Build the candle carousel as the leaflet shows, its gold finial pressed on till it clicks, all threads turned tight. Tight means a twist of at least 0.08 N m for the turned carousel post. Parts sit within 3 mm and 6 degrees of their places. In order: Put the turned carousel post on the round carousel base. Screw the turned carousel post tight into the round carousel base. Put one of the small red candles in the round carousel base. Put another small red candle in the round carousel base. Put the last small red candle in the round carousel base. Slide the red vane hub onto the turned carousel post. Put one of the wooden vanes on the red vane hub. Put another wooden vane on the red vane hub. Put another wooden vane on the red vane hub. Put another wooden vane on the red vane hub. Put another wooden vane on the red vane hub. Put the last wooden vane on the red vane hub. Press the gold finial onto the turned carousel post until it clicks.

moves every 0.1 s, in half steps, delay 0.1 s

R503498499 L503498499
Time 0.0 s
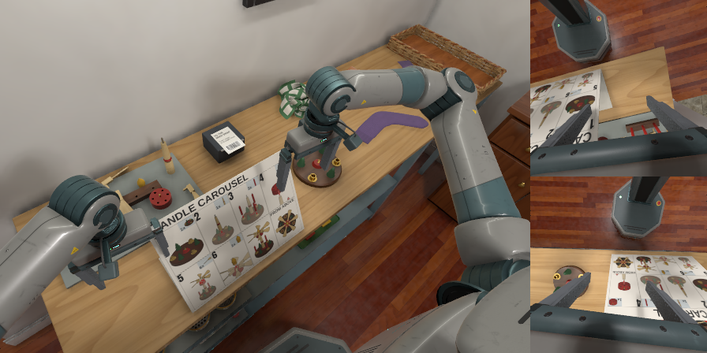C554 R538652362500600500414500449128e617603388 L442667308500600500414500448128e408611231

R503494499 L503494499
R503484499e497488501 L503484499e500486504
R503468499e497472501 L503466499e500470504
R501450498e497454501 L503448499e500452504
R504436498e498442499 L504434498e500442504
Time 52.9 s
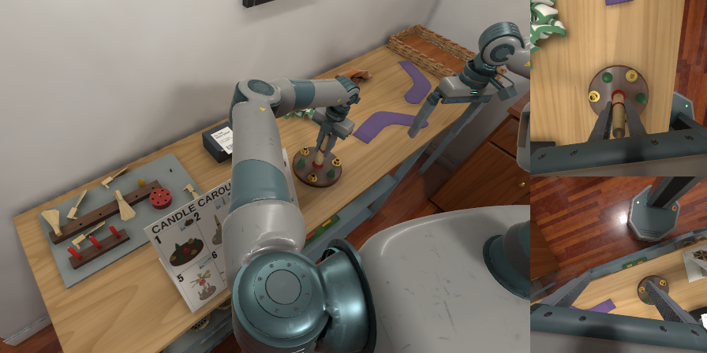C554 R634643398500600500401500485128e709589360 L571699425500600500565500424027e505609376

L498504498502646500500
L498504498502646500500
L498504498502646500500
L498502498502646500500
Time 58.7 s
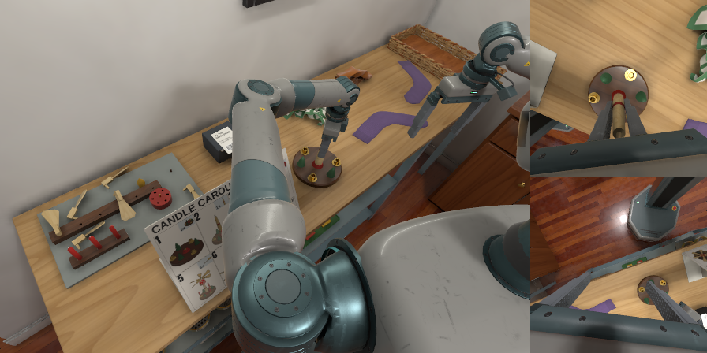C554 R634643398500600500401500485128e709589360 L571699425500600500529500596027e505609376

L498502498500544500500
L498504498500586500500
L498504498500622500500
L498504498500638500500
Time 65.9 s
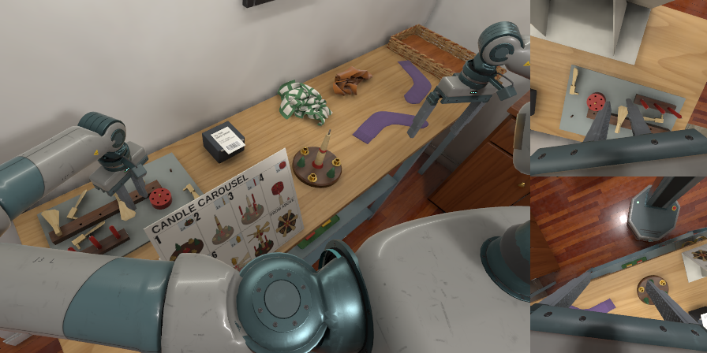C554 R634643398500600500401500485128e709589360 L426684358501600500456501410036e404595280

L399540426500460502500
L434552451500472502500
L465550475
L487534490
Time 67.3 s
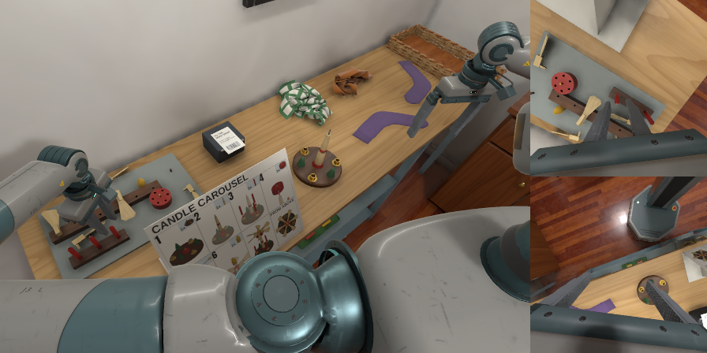C554 R634643398500600500401500485128e709589360 L409694346500600500477500403036e403597266

hold
hold
L502518502
L499538506
L499554506e498504534
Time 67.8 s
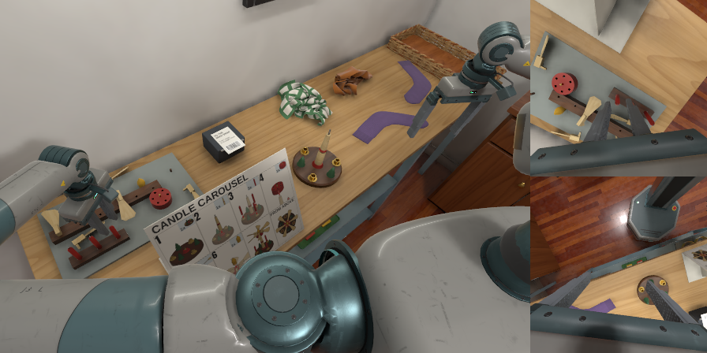C554 R634643398500600500401500485128e709589360 L409694347500600500477500403036e403597267

L499554504e500502534
L500538500
hold
hold
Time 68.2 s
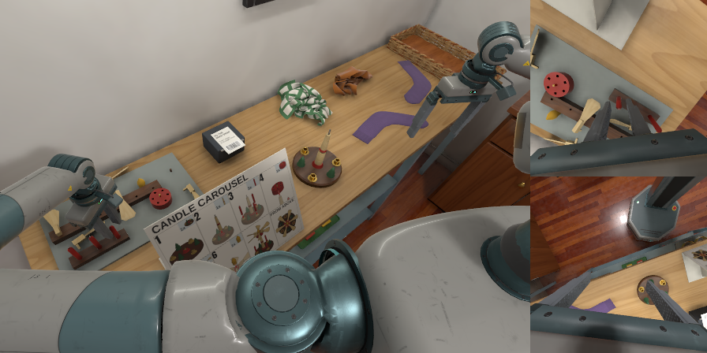C554 R634643398500600500401500485128e709589360 L409703348500600500477500403036e403598271

L502500498500500500473
L502498498
hold
hold
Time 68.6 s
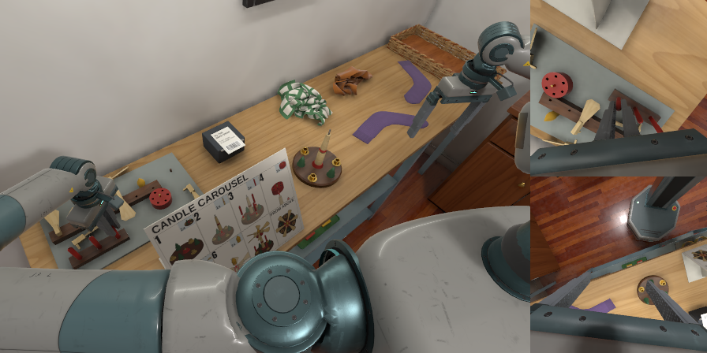C554 R634643398500600500401500485128e709589360 L409704348500600500477500403012e403598272

hold
hold
L500476498
L500450498
L500412498
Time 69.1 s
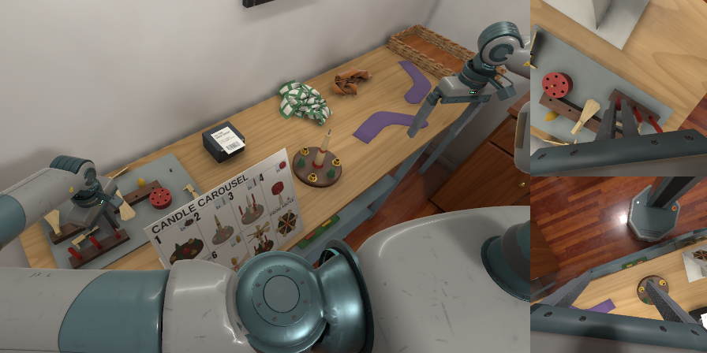C554 R634643398500600500401500485128e709589360 L409703348500600500477500403012e403598272

L508386501
L534378519
L565388541
L600422568
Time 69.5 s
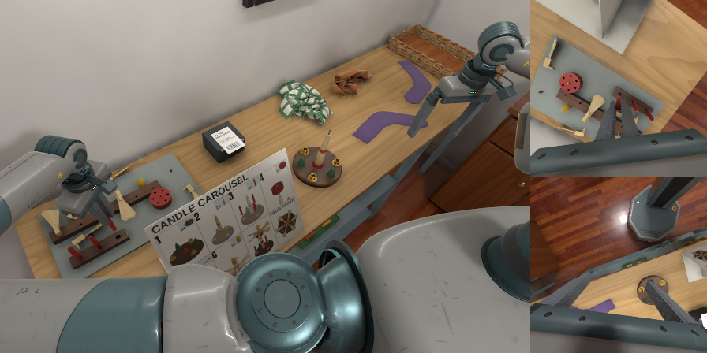C554 R634643398500600500401500485128e709589360 L411686349500600500477500403012e403596267

Re498502502 L626456585e503482611
L641482593e511482633
L647492596e519480646
L647494596
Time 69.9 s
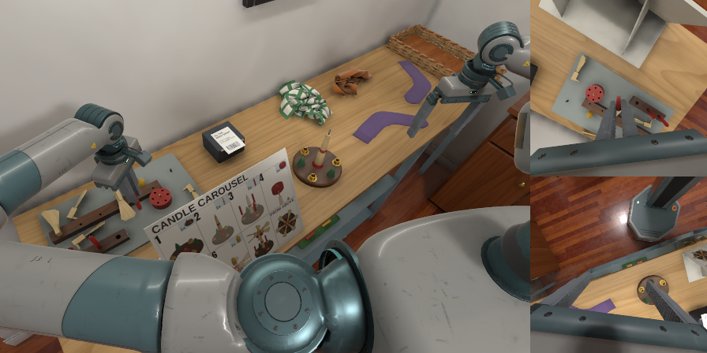C554 R634643398500600500401500485128e709589360 L430679362500600499477499403012e404593281

L649494596
L649496596
L649496596
L647498596e569490652
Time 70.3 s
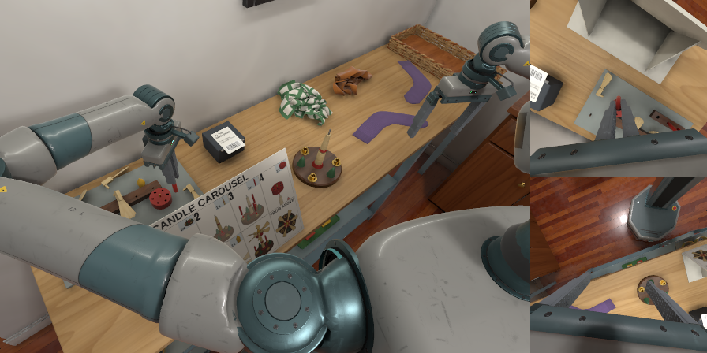C554 R634643398500600500401500485128e709589360 L454678378500600499477499403012e409591305

L647498596
L647496596
L649496596
L649496596
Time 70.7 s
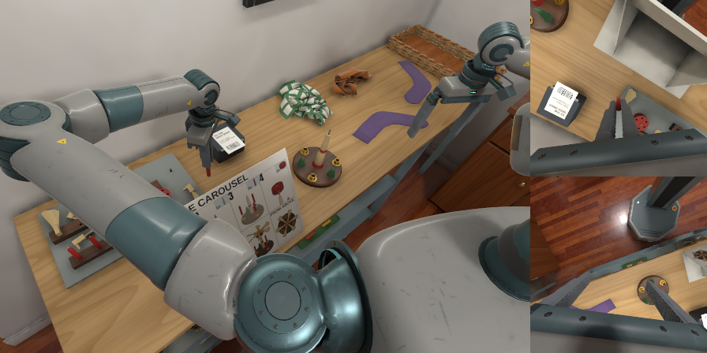C554 R634643398500600500401500485128e709589360 L477678393500600499477499403012e421590328

L649496596
L647496596e621506619
L647496596e630506612
L647496594e639508605
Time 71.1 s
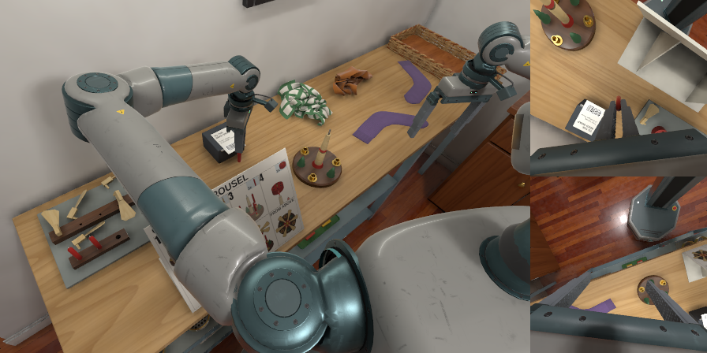C554 R634643398500600500401500485128e709589360 L500678409500600499477499403012e438591349

L649498590e647508596
L652498587
L654496583
L655496579
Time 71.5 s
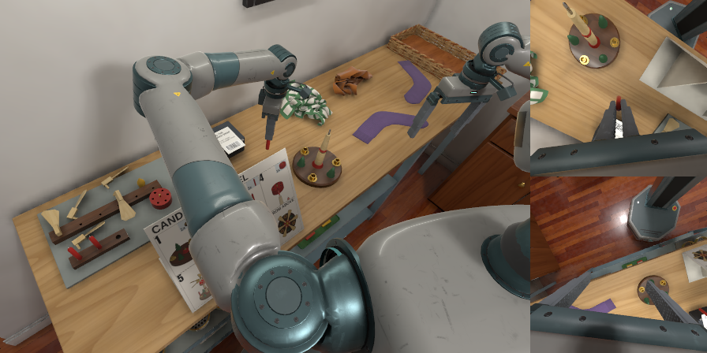C554 R634643398500600500401500485128e709589360 L524678424500600499477499403012e461592365

L655496575
L656496573
L656496569
L661496548
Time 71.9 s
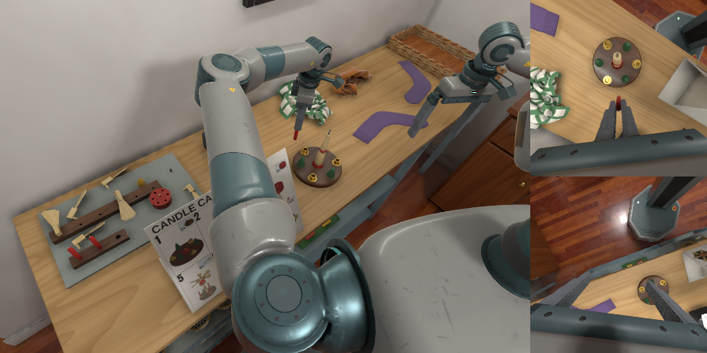C554 R634643398500600500401500485128e709589360 L549678436500600498477498403012e488594375

L663498518
L657496472
L644498436
L615512424
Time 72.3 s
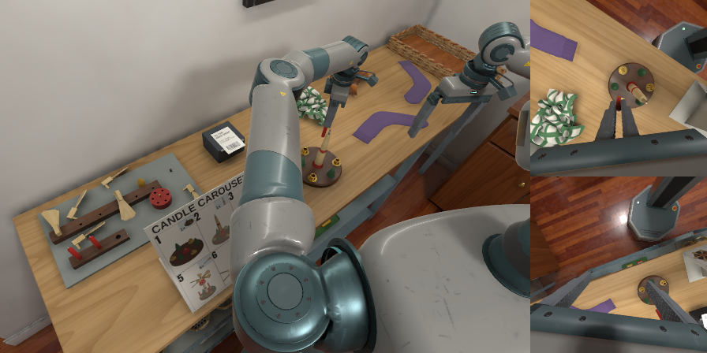C554 R635643398500600500401500485128e709589360 L575678438500600499477499403012e515597377

L584532432
L548556454
L524572475
L508576489
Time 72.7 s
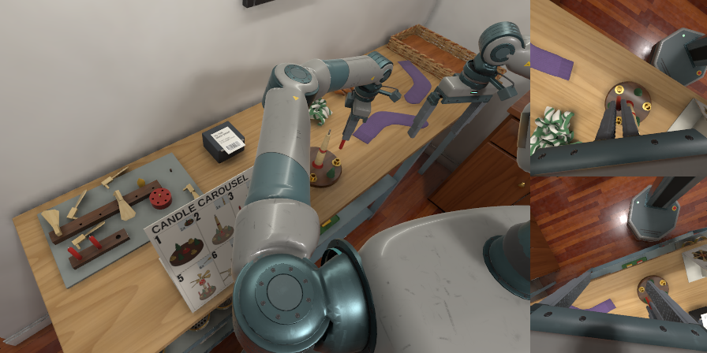C554 R634643398500600500401500485128e708589360 L589683428500600500477500403012e522599376

L501570496
L499548496
hold
hold
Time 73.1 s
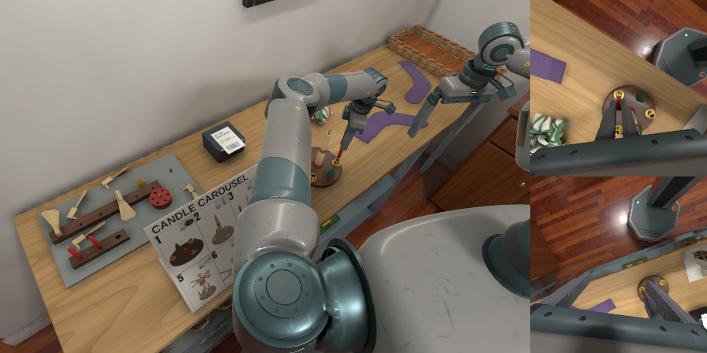C554 R634643398500600500401500485128e708589360 L590694428500600499477499403012e525606376

L498500498
hold
hold
L499506496
L499514496
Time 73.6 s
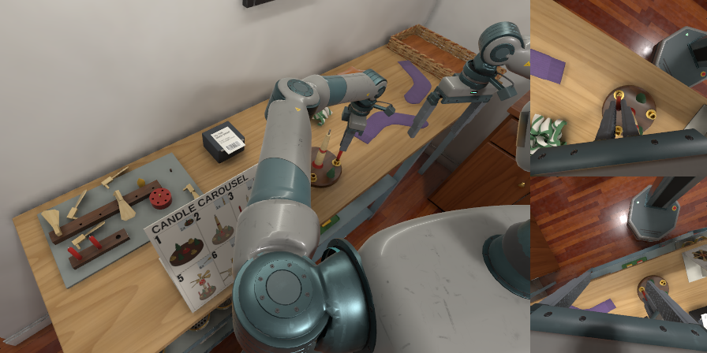C554 R634643398500600500401500485128e708589360 L590694428500600500477500403012e525607375

L499520496
L499522496
L499524496
L499524496
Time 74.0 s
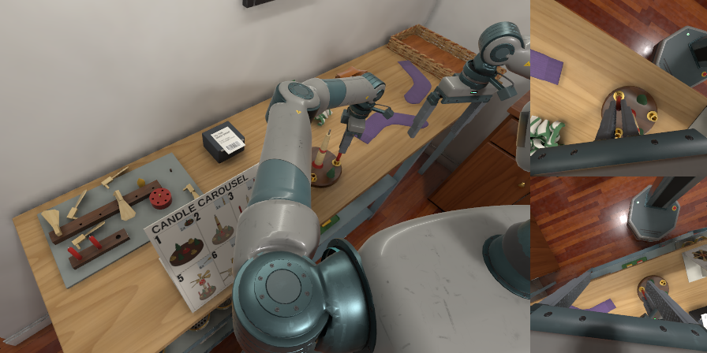C554 R634643398500600500401500485128e708589360 L590698428500600500477500403012e525609375

L499518496
hold
hold
hold
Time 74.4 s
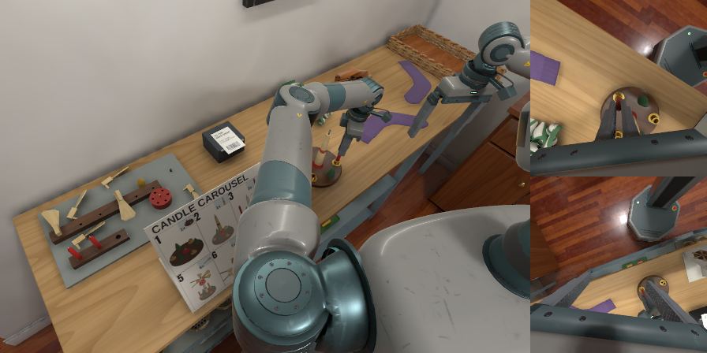C554 R634643398500600500401500485128e708589360 L590701428500600500477500403012e526611375

hold
hold
L494500497
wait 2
L495500495
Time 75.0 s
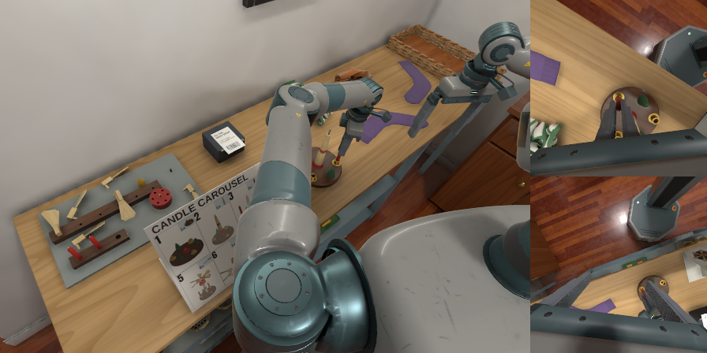C554 R634643398500600500401500485128e708589360 L590701428500600500477500403012e526611375

hold
hold
hold
L496500497500500500518
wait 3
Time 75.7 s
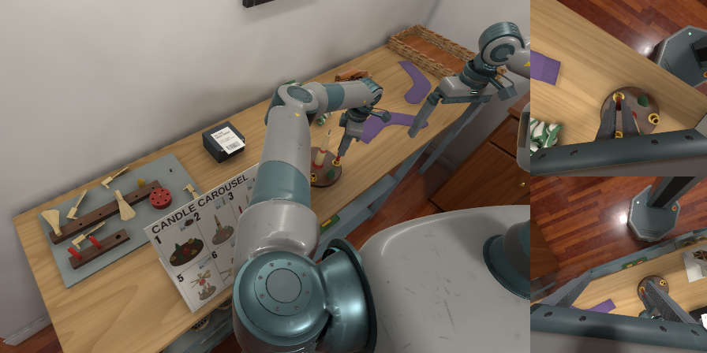C554 R634643398500600500401500485128e708589360 L589701427501600500477500403012e525611375

hold
hold
L499490496
L499468496
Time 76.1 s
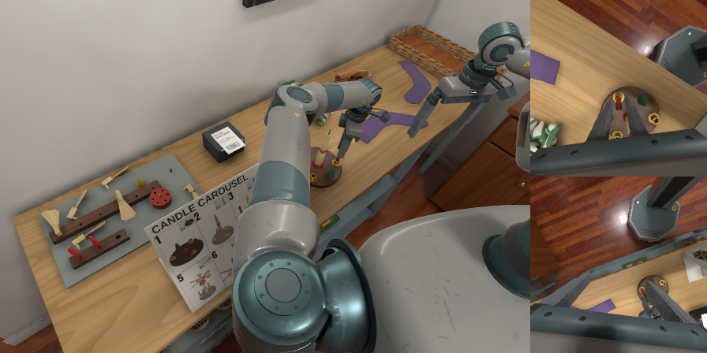C554 R634643398500600500401500485128e708589360 L589701428501600500477500403030e525611375

L492442501500500500506
L469422520
L440418542
L406440568
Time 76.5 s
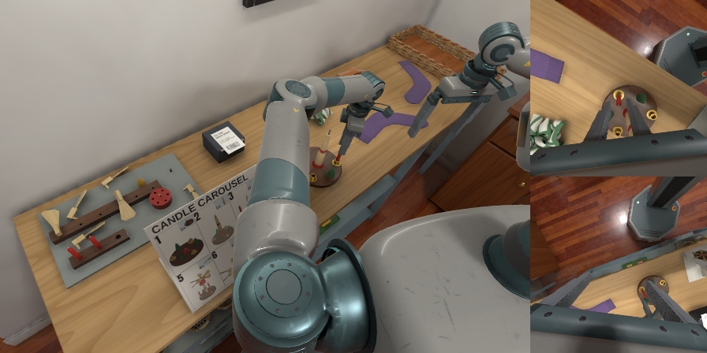C554 R634643398500600500401500485128e708589360 L588694428500600500477500403036e523607376

L379466573
L354488553
L342496519
L335496478
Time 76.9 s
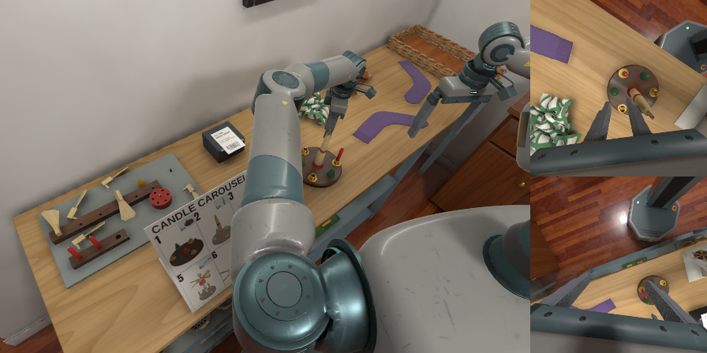C554 R634643398500600500401500485128e708589360 L572687439501600499477500403036e515603377

L337496448e327478481
L340498428
L343498421
L345498419
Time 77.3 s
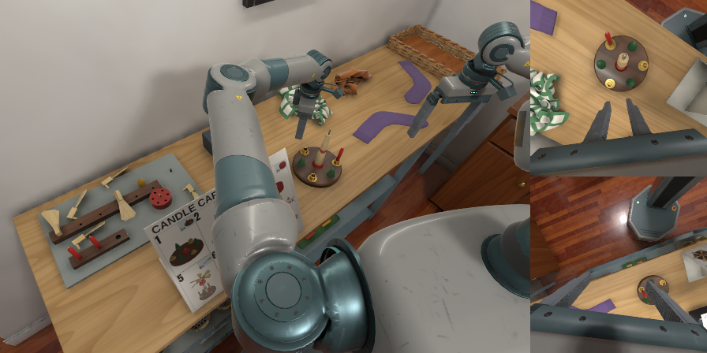C554 R634643398500600500401500485128e709589360 L546687435500600501477501403036e488600375

L346498417
L346500413
L349500407
L351500404e366484414
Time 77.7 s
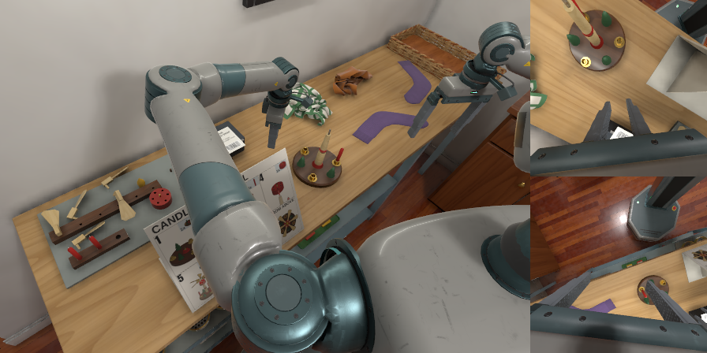C554 R634643398500600500401500485128e709589360 L522687423501600501477501403036e461597365

L354498400
L356498398
L356498396
L356498396
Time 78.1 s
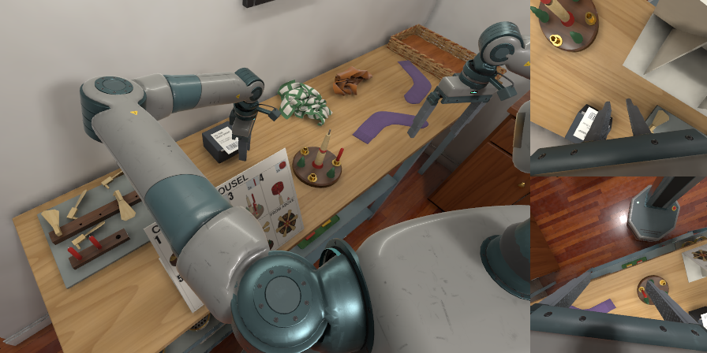C554 R634643398500600500401500485128e709589360 L498687408501600501477501403036e439595350

L356498396
L358500399e406496373
L358500399e415496368
L358498399e423496363
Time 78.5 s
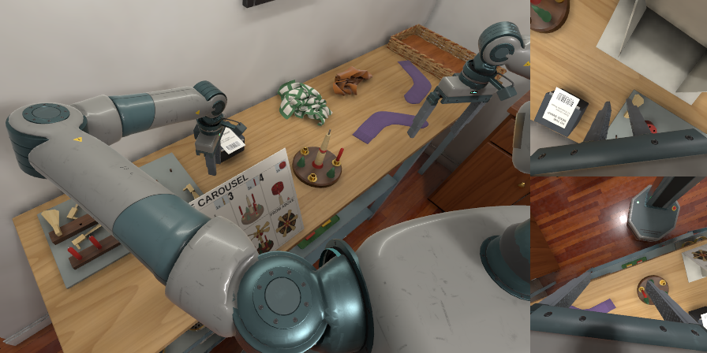C554 R634643398500600500401500485128e709589360 L475687392501600500477501403036e422594330

L358498399e432500360
L358498398e442502357
L360498399e450504356
L360498399e460504358
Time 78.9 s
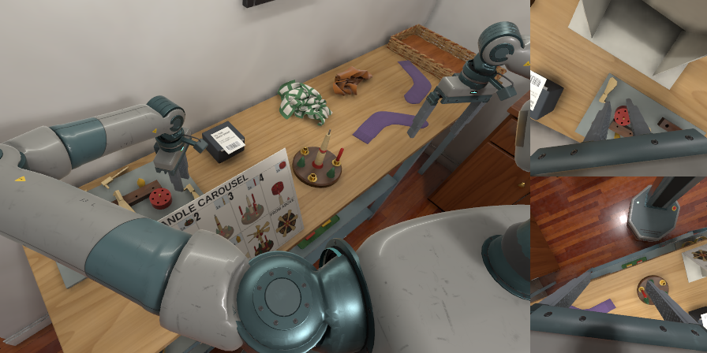C554 R634643398500600500401500485128e709589360 L453687377501600500477500403036e410594307

L360498399e470506359
L358498399e480506364
L358498399
L358498399500500502500
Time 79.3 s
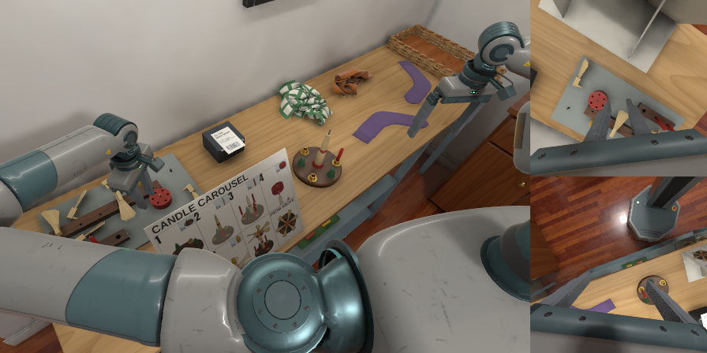C554 R634643398500600500401500485128e709589360 L430687361501600500477500403036e404595283

L362500399
L369506404
L386518416
L421536441
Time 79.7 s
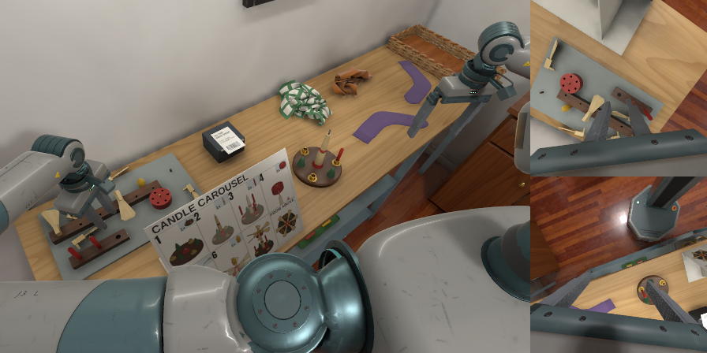C554 R634643398500600500401500485128e709589360 L408687346501600500477501403036e403596264

L456546466
L484536486
hold
hold
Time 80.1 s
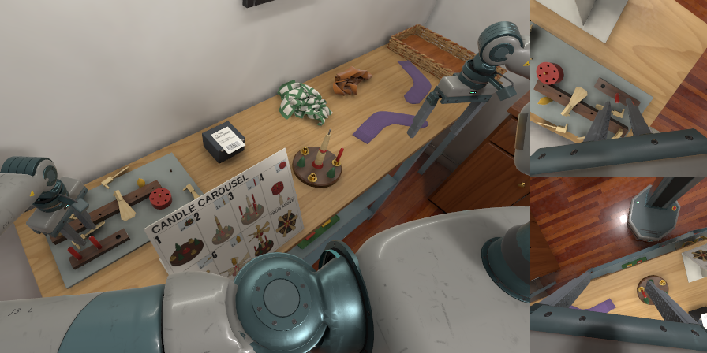C554 R634643398500600500401500485128e709589360 L397694338501600500477500403036e404597259

hold
hold
hold
hold
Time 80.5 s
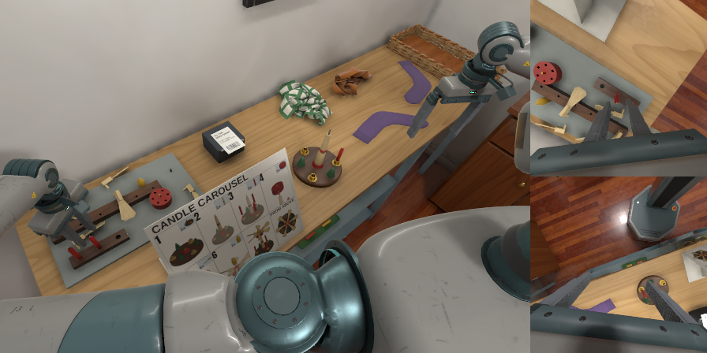C554 R634643398500600500401500485128e709589360 L397694338500600500477500403036e404597259

hold
L506498501
hold
hold
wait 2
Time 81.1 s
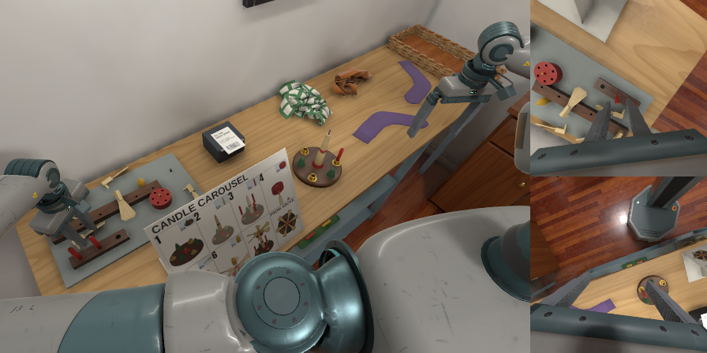C554 R634643398500600500401500485128e709589360 L398694339500600500477500403036e404597259

L504516503
L505536505
L503550504
L502550502
L502536498
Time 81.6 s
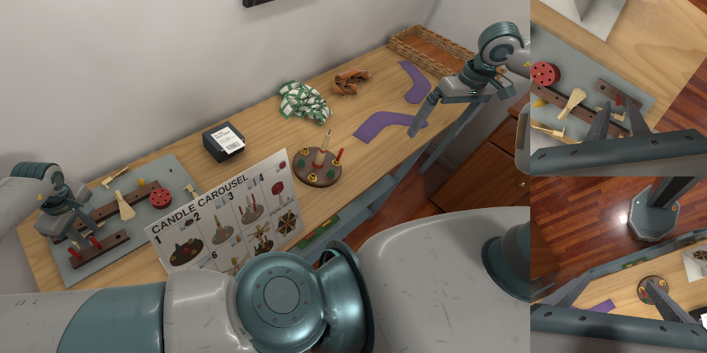C554 R634643398500600500401500485128e709589360 L398699339500600500477500403036e403597261

hold
hold
L502500498500500500473
hold
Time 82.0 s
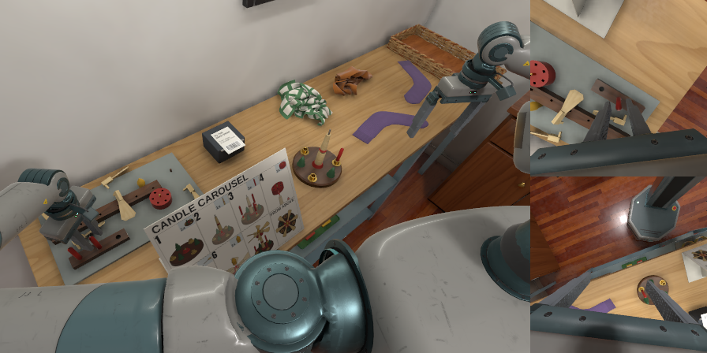C554 R634643398500600500401500485128e709589360 L398704339500600500477500403036e403598263

hold
hold
hold
hold
L502476498
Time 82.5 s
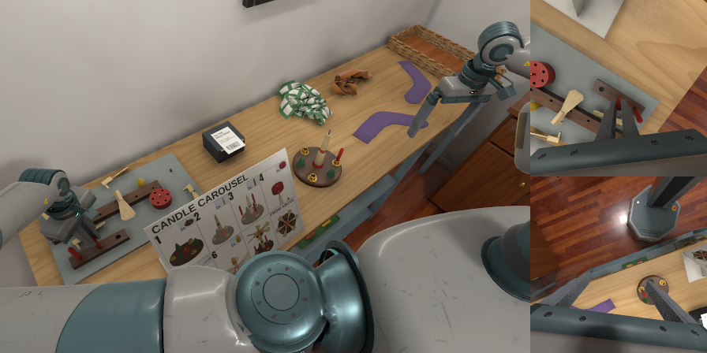C554 R634643398500600500401500485128e709589360 L398704339500600499477500403012e403598264

L502452498
L500416498
L506390501
L528380516500498500500
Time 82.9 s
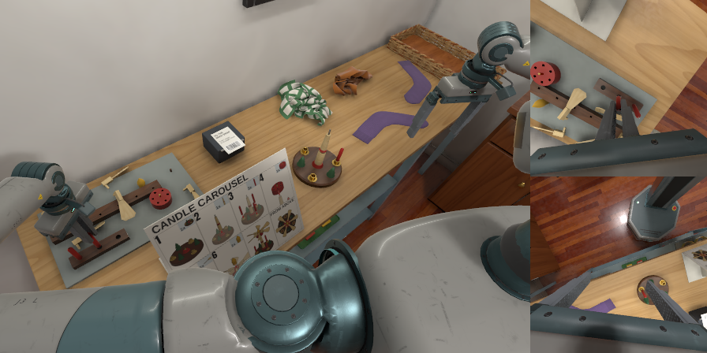C554 R634643398500600500401500485128e709589360 L398696339500600500477500403012e403597261

L560386536
L595418561500496500500
L620452580498494500500
Re498500500 L635480592498494500500e497486615
